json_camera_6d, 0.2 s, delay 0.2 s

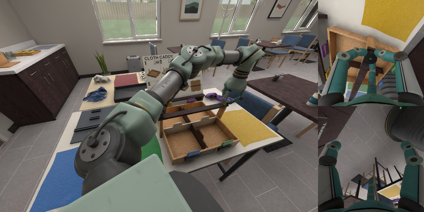R 478 404 -7, 0 76 65, -53 -55 65, 142, tips 0 -82 147, 71 41 147, -71 41 147. L 379 -25 602, 0 77 64, 91 27 -32, 23, tips 0 17 143, 16 -8 144, -22 -8 145. Base. Head 58 40. Camera 548, -1 -76 -64
{"right": {"position": [0.478, 0.404, -0.007], "rotation": [-0.848, 0.343, -0.404, -0.530, -0.547, 0.648], "gripper": 0.142, "thumb": [0.000, -0.082, 0.147], "index": [0.071, 0.041, 0.147], "middle": [-0.071, 0.041, 0.147]}, "left": {"position": [0.379, -0.025, 0.602], "rotation": [0.420, -0.584, 0.695, 0.907, 0.268, -0.324], "gripper": 0.023, "thumb": [0.000, 0.017, 0.143], "index": [0.016, -0.008, 0.144], "middle": [-0.022, -0.008, 0.145]}, "base": [0.000, 0.000, 0.000], "head": [1.012, 0.699]}

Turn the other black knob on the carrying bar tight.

{"right": {"position": [0.477, 0.405, -0.008], "rotation": [-0.848, 0.344, -0.403, -0.530, -0.546, 0.649], "gripper": 0.142, "thumb": [0.000, -0.082, 0.147], "index": [0.071, 0.041, 0.147], "middle": [-0.071, 0.041, 0.147]}, "left": {"position": [0.376, -0.023, 0.601], "rotation": [0.550, -0.538, 0.639, 0.835, 0.352, -0.422], "gripper": 0.008, "thumb": [-0.002, 0.000, 0.134], "index": [-0.009, 0.010, 0.125], "middle": [0.021, -0.005, 0.120]}, "base": [0.000, 0.000, 0.000], "head": [1.012, 0.699]}
